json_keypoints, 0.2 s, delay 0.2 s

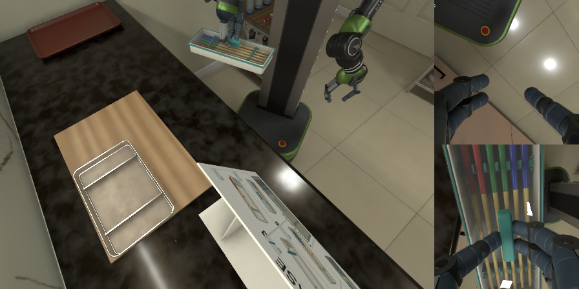R 354 -117 365, -10 -2 -99, -100 1 10, 8, tips 0 -12 143, 12 12 146, -12 13 146. L 173 264 109, 0 1 -100, -34 94 1, 40, tips 0 29 146, 12 -28 147, -12 -28 147. Base. Camera 896 163 773, -41 -29 -86, -48 87 -6
{"right": {"points": [365.6, -115.5, 484.5, 367.6, -117.5, 363.7, 340.0, -117.3, 366.4], "thumb": [0.0, -12.4, 143.5], "index": [11.5, 12.3, 146.2], "middle": [-11.5, 12.5, 145.9]}, "left": {"points": [172.6, 262.7, 229.3, 162.6, 291.7, 109.4, 183.0, 235.4, 109.1], "thumb": [0.0, 29.1, 145.6], "index": [11.5, -27.9, 146.8], "middle": [-11.5, -27.9, 146.8]}, "base": [0.0, 0.0, 0.000]}

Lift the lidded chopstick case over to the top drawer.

{"right": {"points": [365.2, -114.3, 485.6, 363.3, -116.5, 365.3, 343.4, -116.3, 367.2], "thumb": [0.0, 9.5, 131.5], "index": [11.5, -7.3, 137.3], "middle": [-11.5, -6.1, 137.7]}, "left": {"points": [172.1, 263.5, 229.1, 162.2, 292.4, 109.3, 182.5, 236.1, 108.9], "thumb": [0.0, 29.0, 145.0], "index": [11.5, -27.5, 146.6], "middle": [-11.5, -27.5, 146.6]}, "base": [-49.8, 45.6, -0.225]}
